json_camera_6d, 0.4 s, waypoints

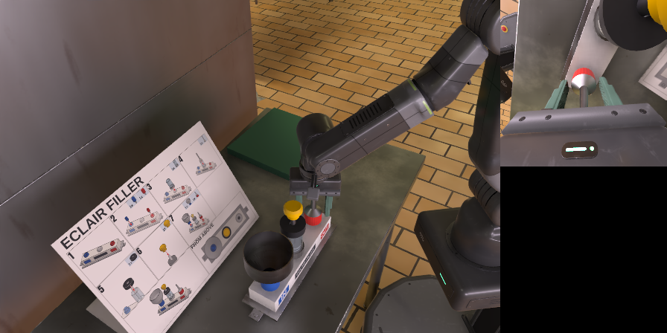R 151 104 971, 7 74 67, -99 -1 11, 54. Camera 1668, -7 -74 -67
{"arm": {"position": [0.151, 0.104, 0.971], "rotation": [-0.087, 0.671, -0.737, -0.994, -0.007, 0.111], "gripper": 0.054}}

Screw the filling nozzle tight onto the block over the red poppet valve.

{"arm": {"position": [0.149, 0.105, 0.971], "rotation": [0.726, 0.420, -0.544, -0.684, 0.523, -0.509], "gripper": 0.054}}
